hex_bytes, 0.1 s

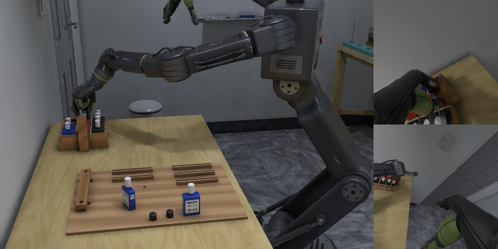R -23 225 1587, 0 100 0, -93 0 36, 96, tips 15 -12 123, 21 106 124, 4 106 125, -13 107 122, -28 104 102. L -366 527 1424, -3 100 1, 95 2 33, 7, tips 15 -37 124, 24 -59 125, 6 -60 124, -10 -43 55, -22 -42 50. Base. Camera 611, 0 37 93, 100 0 0

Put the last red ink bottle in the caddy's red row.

800800800800800800000800800800800800800800800800800800800800800800800800800800800800EFB7F488982680C7C18118037B481E800800800800800800800800800
